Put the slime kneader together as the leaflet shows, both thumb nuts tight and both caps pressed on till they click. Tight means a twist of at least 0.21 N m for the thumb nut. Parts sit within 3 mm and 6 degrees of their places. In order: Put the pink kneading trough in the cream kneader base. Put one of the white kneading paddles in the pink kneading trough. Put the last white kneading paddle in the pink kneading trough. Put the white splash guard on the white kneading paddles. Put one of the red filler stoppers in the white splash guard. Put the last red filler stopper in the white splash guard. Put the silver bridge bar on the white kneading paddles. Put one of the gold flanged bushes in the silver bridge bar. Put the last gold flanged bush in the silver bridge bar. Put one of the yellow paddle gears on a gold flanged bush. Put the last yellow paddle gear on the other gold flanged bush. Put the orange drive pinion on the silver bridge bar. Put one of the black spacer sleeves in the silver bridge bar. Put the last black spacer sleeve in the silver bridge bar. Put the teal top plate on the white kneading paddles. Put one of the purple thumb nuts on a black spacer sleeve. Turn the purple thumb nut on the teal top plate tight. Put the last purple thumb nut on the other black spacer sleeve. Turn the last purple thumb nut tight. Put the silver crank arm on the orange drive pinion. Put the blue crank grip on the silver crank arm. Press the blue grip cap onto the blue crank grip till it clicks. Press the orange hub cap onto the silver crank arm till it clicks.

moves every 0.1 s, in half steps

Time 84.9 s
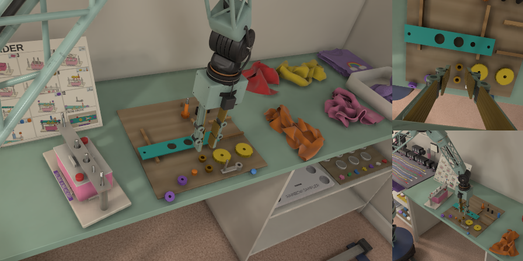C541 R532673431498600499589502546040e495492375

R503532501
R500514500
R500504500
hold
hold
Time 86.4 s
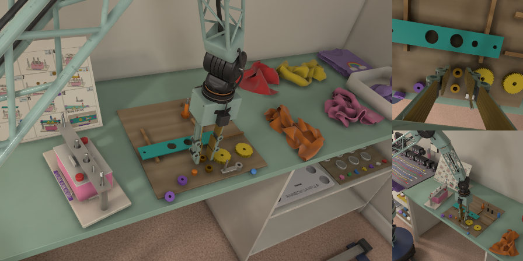C541 R532686432500600500589500545040e498501381

hold
R499500498500500500500
hold
R500500500
hold
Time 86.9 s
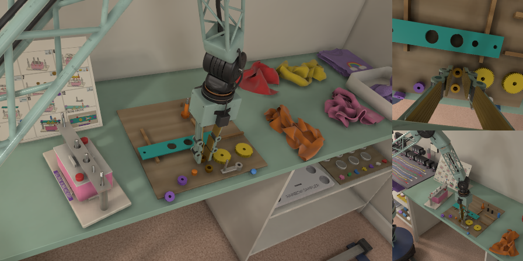C541 R532686432500600500589500545025e498501381

hold
hold
R500490500
R497480499
R483468496
R465464492500498500500
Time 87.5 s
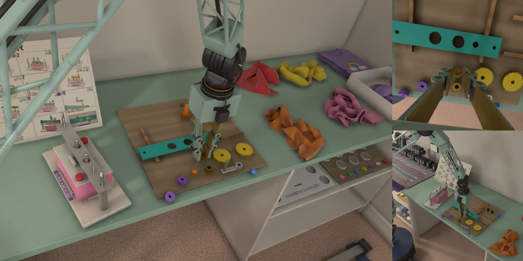C541 R530682431500600501589500545025e497498379

R439454485500496500500
R415450479498494501500
R396448473498494501500
R387450473496494501500
R382450470497492503500
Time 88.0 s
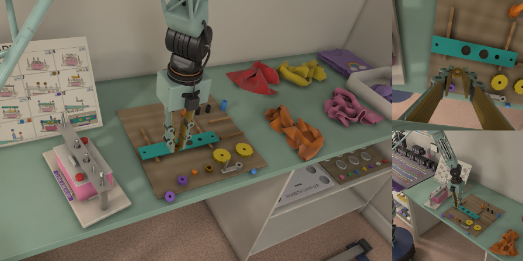C541 R506669425502600501587498550025e480483375

R380452473497492503500
R382456470496494506500
R382458470496494506500
R380458471496492506500
R378458472498492505500
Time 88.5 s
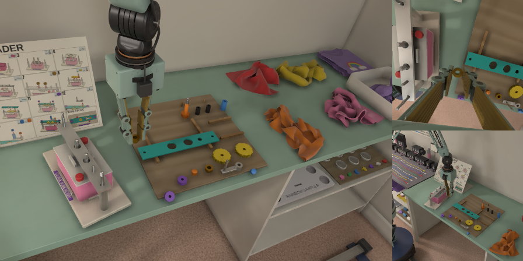C541 R476658418502600501583498555025e459469368

R379462469497494503500
R382466470497494503500
R389472474498494505500
R401478476498494505500
R419486479
